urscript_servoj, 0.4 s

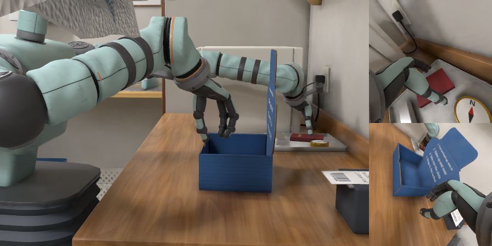R joints 64 74 -32 121 106 -78 38, 500 -179 132, 6 6 -100, 71 70 8, 29, tips 13 18 104, 18 60 105, 4 60 105. L joints 96 43 -94 30 92 -76 124, 759 402 36, 30 -6 -95, -20 -98 0, 79, tips 13 7 104, 18 -85 105, 3 -85 105. Torso joints 178. Base. Camera 546 -1027 298, -12 98 -17, 99 12 0
servoj([1.1237, 1.3002, -0.5629, 2.1059, 1.8490, -1.3612, 0.6560]) # right
rq_move(162) # right
set_thumb([0.013, 0.018, 0.104]) # right
set_index([0.018, 0.060, 0.105]) # right
set_middle([0.004, 0.060, 0.105]) # right
servoj([1.6812, 0.7429, -1.6472, 0.5315, 1.6089, -1.3292, 2.1687]) # left
rq_move(4) # left
set_thumb([0.013, 0.007, 0.104]) # left
set_index([0.018, -0.085, 0.105]) # left
set_middle([0.003, -0.085, 0.105]) # left
set_torso([0.178])
set_base([0.000, 0.000, 0.0000])

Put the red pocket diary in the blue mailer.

servoj([1.1245, 1.2989, -0.5638, 2.1048, 1.8487, -1.3619, 0.6561]) # right
set_middle([0.004, 0.061, 0.105]) # right
servoj([1.6489, 0.7065, -1.6417, 0.4765, 1.5923, -1.2911, 2.1490]) # left
rq_move(5) # left
